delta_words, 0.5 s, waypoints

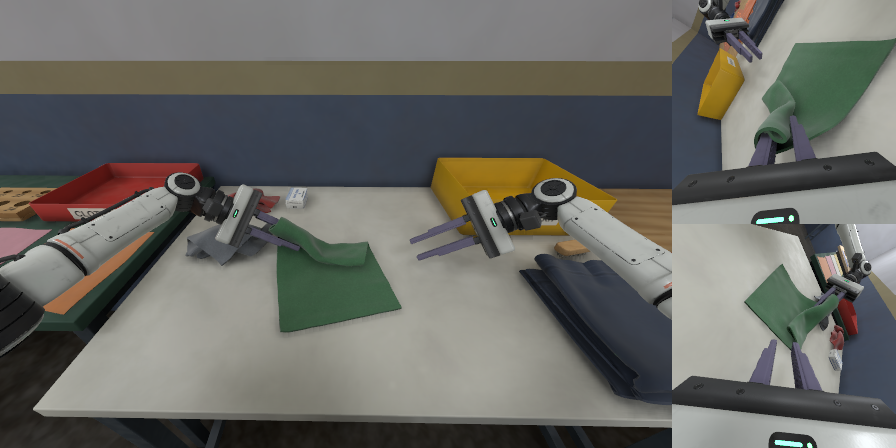R 188 373 429, -84 54 9, -37 -68 63, 28. L -96 385 471, 82 56 10, -34 62 -71, 23. Base. Head 0 36. Camera 449, 0 58 81, 100 0 0

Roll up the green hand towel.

R left 24 up 3 near 26 tipnear 6 cw 7 tipright 11 open 10 L left 10 down 6 away 3 tipnear 10 ccw 13 tipleft 12 open 4 B500500500 E500500
